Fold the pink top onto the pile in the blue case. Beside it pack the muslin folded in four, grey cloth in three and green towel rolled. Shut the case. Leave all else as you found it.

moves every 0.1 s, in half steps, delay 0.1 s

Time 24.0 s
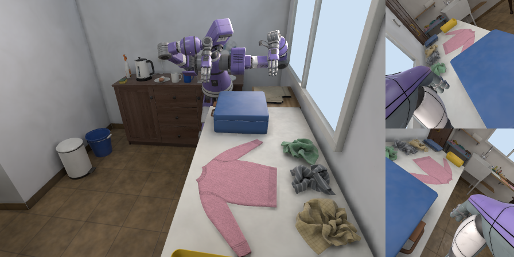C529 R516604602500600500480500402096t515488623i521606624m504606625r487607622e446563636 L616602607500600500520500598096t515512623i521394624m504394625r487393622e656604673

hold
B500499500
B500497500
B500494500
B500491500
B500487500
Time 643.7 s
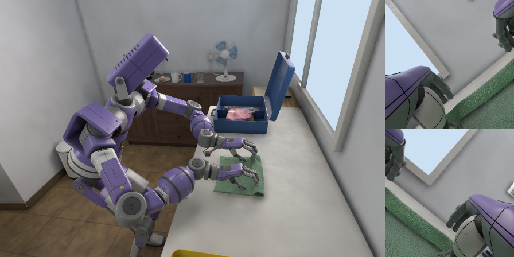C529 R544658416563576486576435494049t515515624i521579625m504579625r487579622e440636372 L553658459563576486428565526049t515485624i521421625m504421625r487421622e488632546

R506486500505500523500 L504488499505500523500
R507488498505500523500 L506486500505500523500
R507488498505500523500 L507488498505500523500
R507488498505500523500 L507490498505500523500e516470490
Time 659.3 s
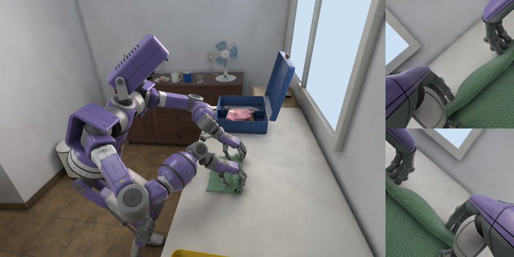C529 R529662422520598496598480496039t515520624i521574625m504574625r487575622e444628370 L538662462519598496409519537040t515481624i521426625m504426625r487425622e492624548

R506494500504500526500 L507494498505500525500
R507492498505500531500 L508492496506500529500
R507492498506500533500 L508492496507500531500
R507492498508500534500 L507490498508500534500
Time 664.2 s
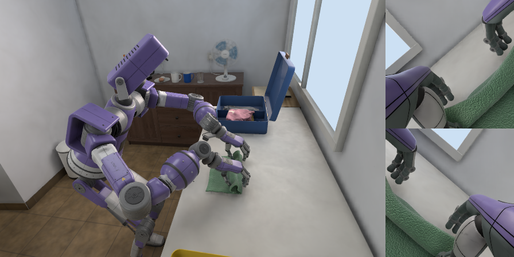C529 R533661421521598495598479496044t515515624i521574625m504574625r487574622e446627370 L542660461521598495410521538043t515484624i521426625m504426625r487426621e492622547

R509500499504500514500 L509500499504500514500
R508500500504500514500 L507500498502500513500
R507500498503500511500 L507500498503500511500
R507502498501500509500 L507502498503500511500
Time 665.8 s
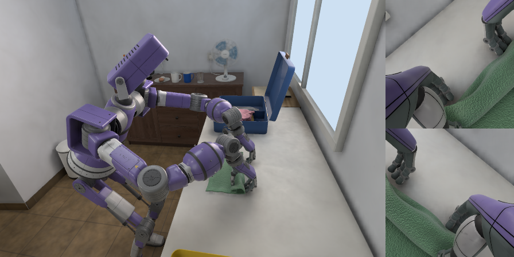C529 R536663421476597505597524497041t515519625i521574625m504575625r487575622e459619381 L545663460476597505411476538040t515481624i521426625m504426625r487425621e498616533

hold
Rt500498500i500503500m500503500r500503500 Lt500503500i500497500m500497500r500497500
R496500501t500493500i500508500m500508500r500508500 L497500503t500509500i500492500m500492500r500492500
R491500501t500493500i500507500m500507500 L492498504t500510500
R489498503 L489498503t500507500
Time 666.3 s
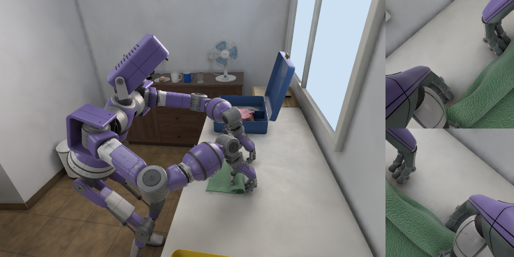C529 R536663421476597505597524497047t515517625i521578625m504578625r487578622e459620380 L544663461476597505410476538047t515484625i521423625m504422625r487422621e498616534

R489498503 L489500501t500501500
R491500503499500497500 L489500501499500497500t500498500
R491500503498500493500 L491500503498500493500
R491500503499500491500 L491500503499500491500
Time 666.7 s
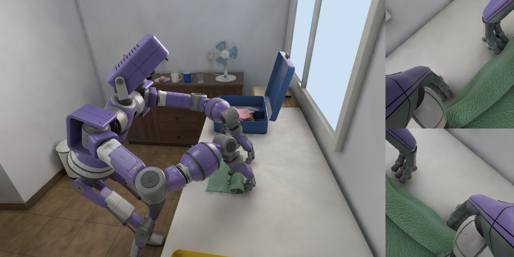C529 R533663421478597505597523497055t515512625i521582625m504582625r487582622e457620378 L542663461478597505410478538056t515489625i521418625m504418625r487417621e497617536

R491502501499500491500 L491502501499500491500
R494502500498500493500 L494502500498500493500
R496502501498500493500 L497502501498500493500
R498502499498500493500 L497502501498500493500
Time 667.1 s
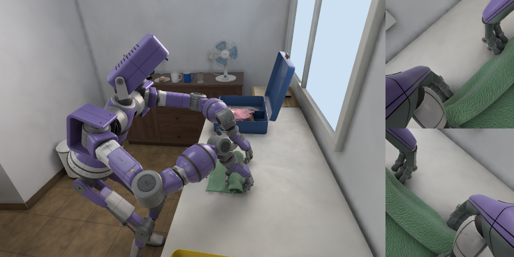C529 R532663422484599503599517496055t515512625i521582625m504582625r487582622e455621376 L541663461484599503409484538055t515489625i521418625m504418625r487417621e496618539

R498502499498500493500 L498502499500500494500
R500502500499500496500 L498502499499500496500
hold
hold
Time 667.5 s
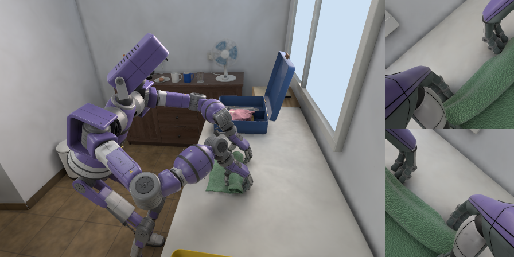C529 R532663421487599502599513496055t515512625i521582625m504582625r487582622e454622376 L541663461488599503408487538055t515489625i521418625m504418625r487417621e496618540

hold
R497500501t500503500i500499500m500499500r500499500 L500500500501500503500i500501500m500501500r500501500
R495498503501500503500t500509500i500493500m500493500r500493500 L497500501t500494500i500507500m500507500r500507500
R493500502501500504500t500513500i500488500m500488500r500488500 L496498501501498503500t500489500i500512500m500512500r500512500
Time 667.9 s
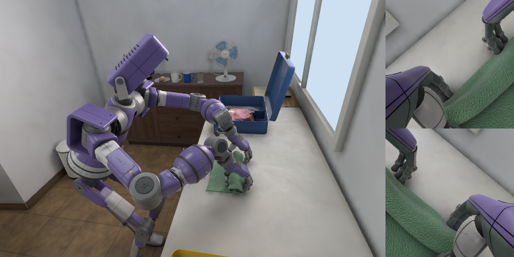C529 R531664422487599503599513496050t515515625i521580625m504580625r487580622e454622375 L540663461487599503408487538052t515487625i521420625m504420625r487420621e496618540

R496500501501500504500i500488500m500488500r500488500 L493500502501498504500t500489500i500512500m500512500r500512500
R496500501501500504500t501513497i500493499m500497499r500495500 L494500500501500504500t500496500i500505500m500505500r500505500
R494500500501500504500t502526492i499486497m500493498r500495500 L493500502501500504500t500496500i500503500m500503500r500503500
R493500502501500504500t503532488i499483495m500491497r500496500 L496500501501500504500t500493498i500504499m500502499r500505500
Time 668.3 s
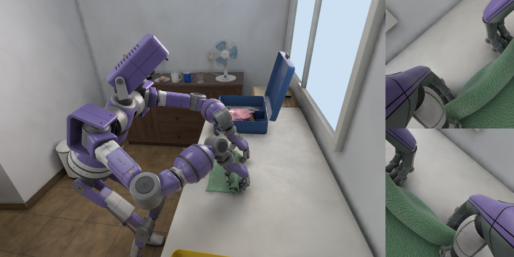C529 R530663422484599503599516496019t516534622i521566624m504569624r487569622e454622376 L539663462484599503409484537032t515478625i521431625m504431625r487430621e496618539

R493500502503500505500t502521492i499487496r500496500 L496500501503500505500t501480494i499511497m500507498r500507500
R496500501502500507500t501511496i500491497m500495499r500496500 L496500501502500507500t502473491i499515496m500509497
R496500501500500506500t500504499i500494499m500497500r500496500 L496500501500500506500t502484495i500510498m500506499r500504500
Rt499501501i500496500m500498501 L496500501t501495499i500505499r500503500
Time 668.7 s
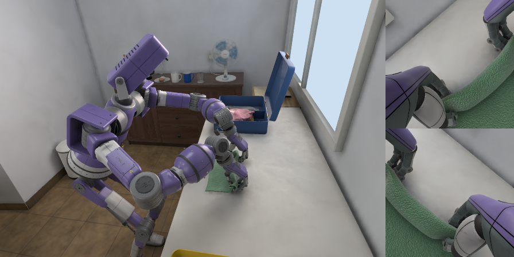C529 R529663422480598504598520496010t517540621i521564624m504565624r487564622e455622376 L538663462480598504409480537009t516462621i521438624m504438624r487437621e496618539

Rt499499501i500497500r500497500 Lt500500501i500504500r500503500
Rt499498501r500497500 Lt499502501i500503500m500501500r500503500
Ri500498500r500497500 L500500500502500501500t499502501i500503500m500501501r500503500
Rt499498501i500499500 Lt499502501i500502500
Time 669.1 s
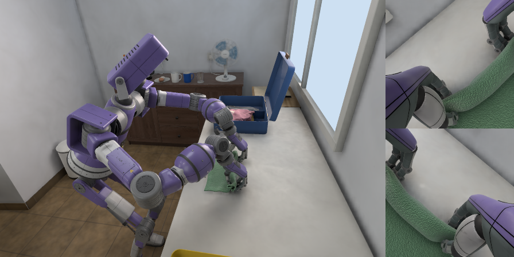C529 R529663422479598504598521496013t516536623i521563625m504564625r487560622e455621376 L537663462479598505409479537012t516465623i521438625m504438624r487441621e496618539

Lt499502501i500501500r500502500
Rt499499500
Rr500499500 Lt500501500m500501500r500502500
Rt499499500 Lt500501500
R501500498i500501500m501500500 L502500501499502497500m501500500r501500500
R503498497501500496500t499496500i500503500m500503500r500505500 L504498499497502495500t500504500i500497500m500496500r500494501
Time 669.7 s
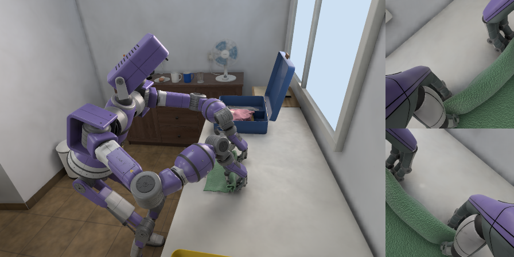C529 R529663422479598504598521496016t516533624i521563625m504564625r487559622e455621376 L537663462479598505409479537015t515469624i521439625m504439625r487444621e496618539

R507498498500500492500t500491500i500507500m500507500r501509500 L507496498497502491500t500508500i500492500m500491500r500491500
R504498499499500489500t500490500i500507500m500508500r501512500 L505496497497500489500t500509500i500490500m500490500r500487500
R504496499497498489500r500509500 L504498499497500489500e499496510
R504496499497500491500e494496492 L502498501499500491500r500493500
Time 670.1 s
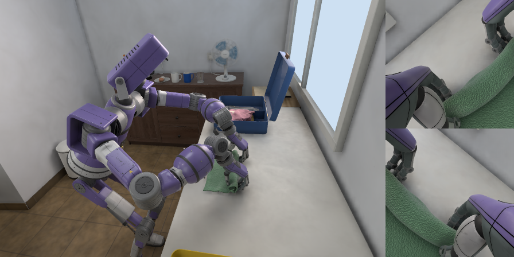C529 R530663422484599504599516496030t515525624i521569625m504570625r488568622e454622375 L539663462485599503409485538029t515476624i521431625m504431625r487435622e496618540

R504498499499500491500i500501500 L504496501498500493500
R504498499498500493500 L504496499498500493500
R503494499498500493500 L504494499498500493500
R502488501 L503490499
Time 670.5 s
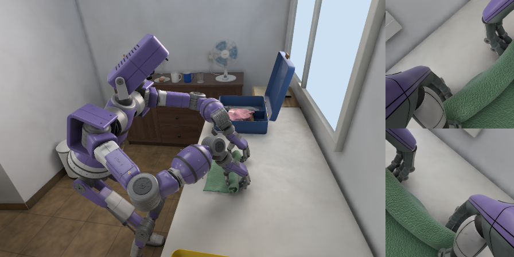C529 R531662422490600502599510497035t515522624i521572625m504572625r487573622e453622374 L540662462491600502408491538035t515479624i521428625m504428625r487428622e495618541

R500484500501500496500 L500484500499500496500
R500480500499500496500 L498480499499500496500
R498480499 L500480500
R500480500499500497500 L500480500499500497500
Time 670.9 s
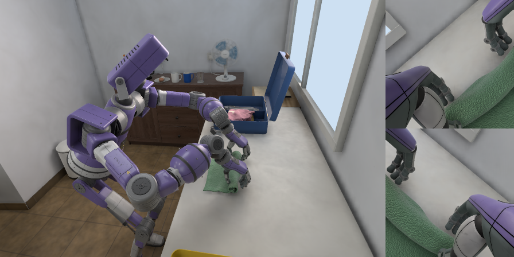C529 R531659422494600502600506497036t515522624i521572625m504572625r487573622e452621373 L540659461494600501408494538035t515479624i521428625m504428625r487428622e495617542

R500480500 L500482500499500496500
R500480500499500497500 L499482502
R498482499499500496500 L500480500499500497500
R498482499 L500480500499500497500
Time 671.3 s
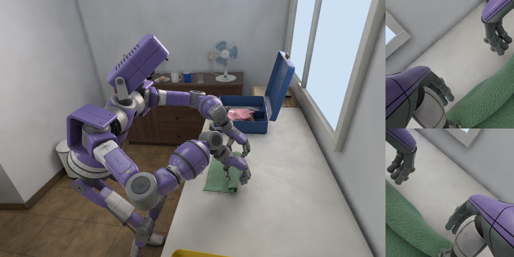C529 R531655422496600501600504496036t515522624i521572625m504572625r487573622e452619373 L540655462497600501408497538035t515479624i521428625m504428625r487428622e496616543

R500484500501500498500 L498484499
R500490500 L498490499501500498500
hold
L500500500
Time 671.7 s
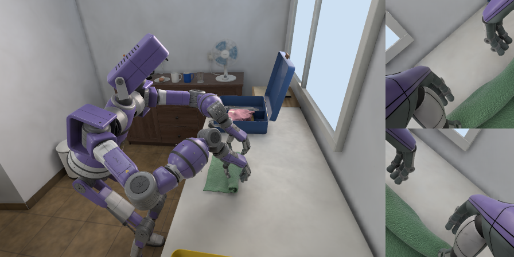C529 R531652422497600501600503497036t515522624i521572625m504572625r487573622e452618372 L540652462498600500408498538035t515479624i521428625m504428625r487428622e496614543

hold
R497494501t500503500i500497500m500497500r500497499 L497496501t500497500i500503500m500503500r500503500
R489482501498502499500t500506500m500499500 L489482503499498502500t500494500m500501500
R478468504t500500501i500500501r500498500 L477470505t500500501i500501500r500501500
R464462508499502502500t500503500i500498500m500499500r500499500 L465464510501496503500t500499500i500501500m500501500r500501500
